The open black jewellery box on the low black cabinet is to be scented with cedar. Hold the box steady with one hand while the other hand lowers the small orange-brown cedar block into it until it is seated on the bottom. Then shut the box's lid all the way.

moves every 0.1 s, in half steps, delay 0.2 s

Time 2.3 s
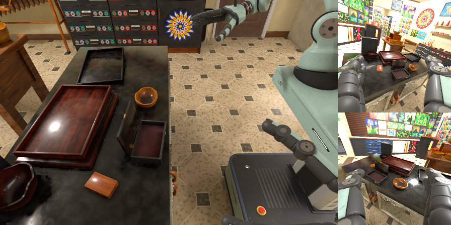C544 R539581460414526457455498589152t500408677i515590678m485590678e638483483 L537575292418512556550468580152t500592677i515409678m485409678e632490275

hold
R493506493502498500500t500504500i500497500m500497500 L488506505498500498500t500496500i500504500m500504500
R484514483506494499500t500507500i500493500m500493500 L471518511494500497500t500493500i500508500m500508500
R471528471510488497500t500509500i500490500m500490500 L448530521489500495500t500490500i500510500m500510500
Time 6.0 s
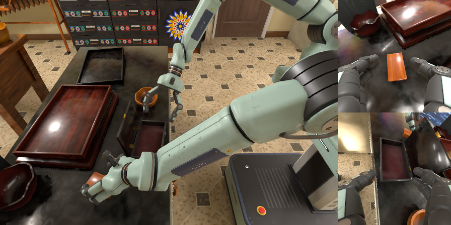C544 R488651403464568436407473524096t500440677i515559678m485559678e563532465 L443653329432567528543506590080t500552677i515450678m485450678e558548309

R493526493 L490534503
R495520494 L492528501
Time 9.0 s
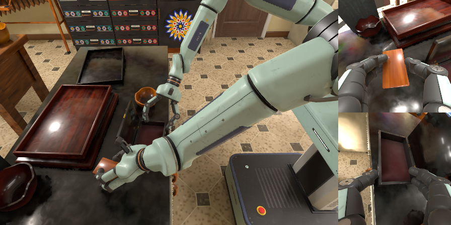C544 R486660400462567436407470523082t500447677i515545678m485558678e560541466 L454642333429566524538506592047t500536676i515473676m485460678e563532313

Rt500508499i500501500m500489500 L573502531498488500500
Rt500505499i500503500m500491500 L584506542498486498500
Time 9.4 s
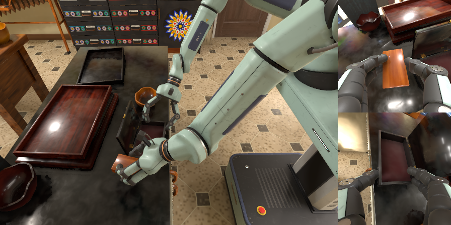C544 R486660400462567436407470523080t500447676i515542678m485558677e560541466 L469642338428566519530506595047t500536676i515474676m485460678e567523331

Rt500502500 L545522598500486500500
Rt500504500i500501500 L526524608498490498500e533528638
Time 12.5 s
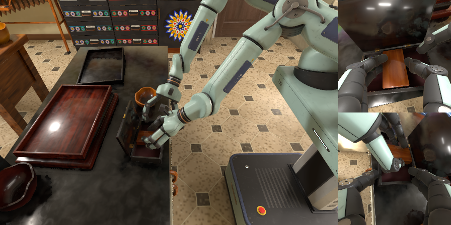C544 R486660400462567436407470523082t500447676i515545678m485558677e560541466 L479660380426567505514509599047t500536676i515474676m485460678e586547397

Rt500506500i500499500m500491501 L500506500
Rt500507500i500498500m500490501
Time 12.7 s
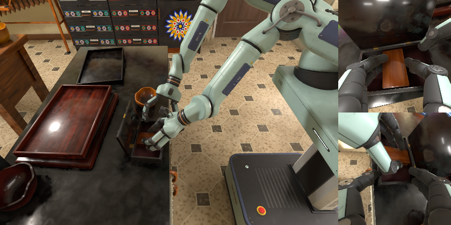C544 R486660400463567436407471523083t500446676i515546678m485558677e560541466 L479662380426567505514509599047t500536676i515474676m485460678e587551399

hold
hold
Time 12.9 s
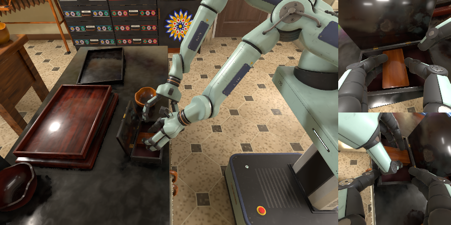C544 R486660400463567436407471523082t500447676i515545678m485558677e560541466 L479662380425567505514509599047t500536676i515474676m485460678e587552400

Rt500505500m500490500 Lt500495499m500509498
Rt500504500i500501500m500491500 L500504500t500499500m500501500e502504504
Rt500503500i500502500m500492500 Lt500501500i500499500m500499500e505504506
hold
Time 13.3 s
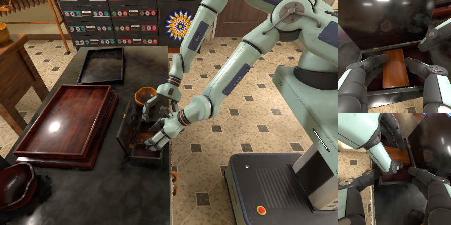C544 R486660400463567436407470523082t500447677i515544678m485559677e560541466 L479662380425567505514509599047t500536676i515474676m485460678e587552400

Rm500492501 Lt500501500i500498500
Rt500505500i500499500m500491501 Lt500501500i500498500m500499500
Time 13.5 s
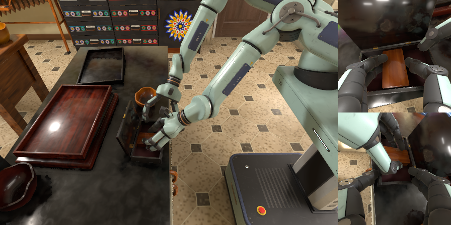C544 R486660400463567436407471523082t500447677i515545678m485558677e560541466 L479662380426567505514509599049t500537676i515473676m485459678e588552400

Rt500506500m500490501 Lt500505500i500494501m500496500
Rt500507499i500498500 Lt500508500i500484502m500492500
Li500479502m500494500
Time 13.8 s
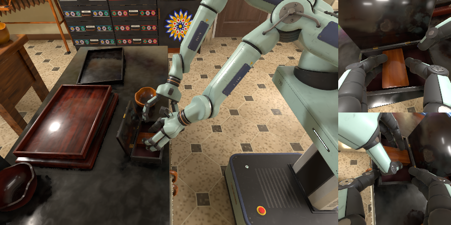C544 R486660400463567436407471523082t500447677i515546678m485558677e560541466 L479663380426567505514509599051t500539676i515473676m485458678e588552400

Rt500506500 L498502498i500479501m500498499
Rt500504500i500501500m500491500 Li500490501m500502500
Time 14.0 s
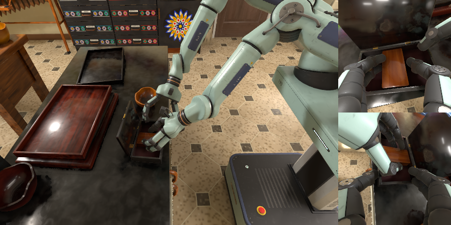C544 R486660400463567436407471523082t500447676i515545678m485559678e560541466 L479663380426567505514509599062t500544676i515465677m485453678e588552400

Rt500503500i500502500 Li500501500m500503500
Rt500503500m500492500 Li500505500m500503500
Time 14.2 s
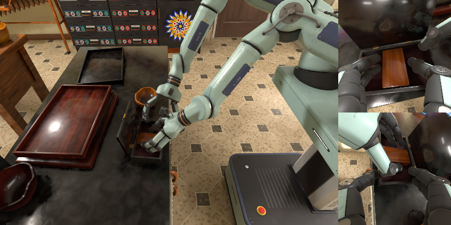C544 R486660400462567436407470523082t500447676i515544678m485559678e560541466 L479663380426567505514509599071t500546676i515451678m485452678e588552400

Rt500503500
R504506502t500502500i500502500m500493501 L500490500e506494503
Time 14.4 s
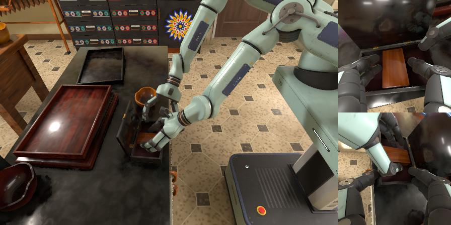C544 R486660400463567436407471523082t500447676i515545678m485558677e560541466 L479663380426567505514509599070t500546676i515452678m485454678e587552400

R508494503t500499500i500506501m500495501 L504470500e515484509
R513476507t500496500i500509500m500497500 L510448495e525466512
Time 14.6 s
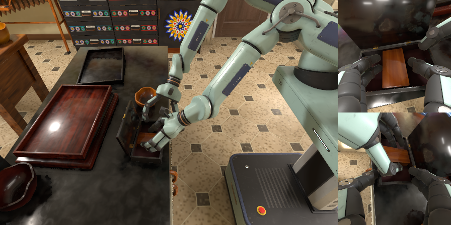C544 R486660400463567436407471523083t500447676i515546678m485558677e560541466 L479663380426567505514509599069t500546676i515455678m485455678e587552400

R513456509t500495500i500509500m500499500 L519432486e529452509
R509438507500502498500m500502500 L525424468e524440498
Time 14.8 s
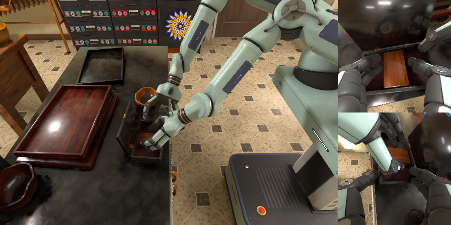C544 R487659400463568436407472524083t500447676i515549678m485555678e560540466 L479659380426567505514509599068t500546676i515455678m485455678e589551401

R503422506500504498500 L531424447
R490414497498510500500 L533434425
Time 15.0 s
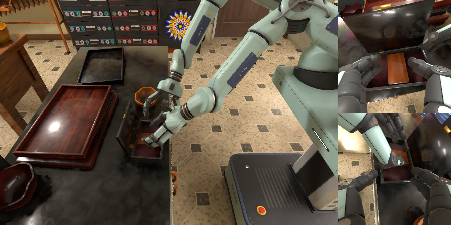C544 R488653401463568436407472524090t500443677i515555678m485555678e562536466 L482651378426567505514509599068t500546676i515455678m485455678e592546402

R470416481496520500500 L534448410
R457424470496528500500e518456474 L531460401
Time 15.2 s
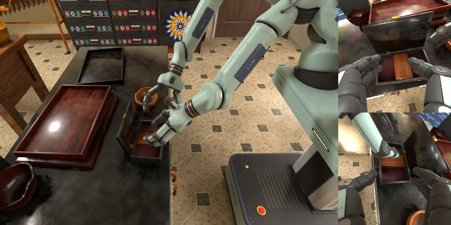C544 R488645402462568437407473526092t500442676i515556678m485556678e565529466 L485643372426567505514509599068t500546676i515455678m485455678e594539401

R450430462494530501500e513466471 L530464397
R457440468494526503500 L530464397
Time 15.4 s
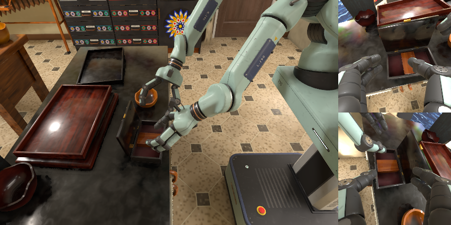C544 R484636400457567439410473534092t500442676i515556678m485557678e568523464 L489638362426567505514509599068t500546676i515455678m485455678e594533398

R466456477496520502500 L531464401
R479472486498512500500 L524470413
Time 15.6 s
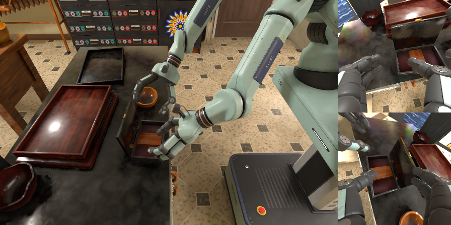C544 R479629395450565443414474544092t500442676i515557678m485557678e569519461 L492634351426567505514509599068t500546676i515455678m485455678e592528393

R489488493 L520478434e484468453
L512486459e489478469
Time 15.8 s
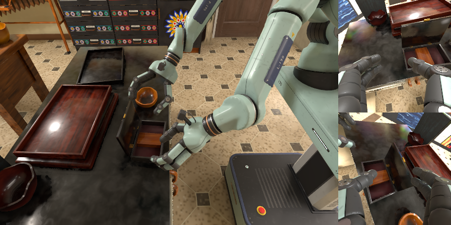C544 R476625394447564445417474550092t500442676i515557678m485557678e570518459 L495630341426567505514509599068t500546676i515455678m485455678e590524388

L504492484
hold
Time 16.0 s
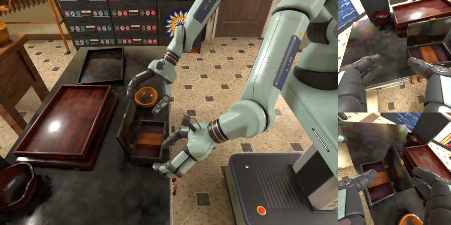C544 R475624393446565446418474551092t500442676i515557678m485557678e570517458 L497628334426567505514509599068t500546676i515455678m485455678e588521383

hold
hold
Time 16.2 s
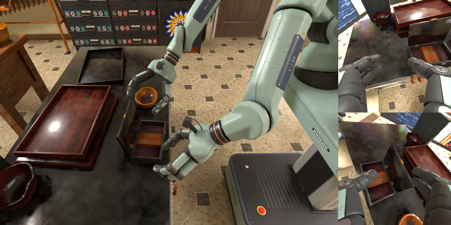C544 R475624393446565446418474551092t500442676i515557678m485557678e570517458 L497628333426567505514509599068t500546676i515455678m485455678e587520381

R476502502t500504500i500496500m500496500 Lt500504500i500497500m500496500
R450506503t500507500i500493500m500493500 Lt500507500i500493500m500493500
R428518503t500510500i500490500m500490500 Lt500510500i500490500m500490500
